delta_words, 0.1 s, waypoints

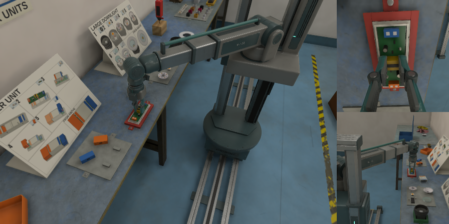R -136 742 731, 0 100 0, 94 0 -35, 18. Base. Camera 780, 0 72 69, 100 0 0

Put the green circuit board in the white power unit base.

R right 0 ccw 1 open 13 B501500500
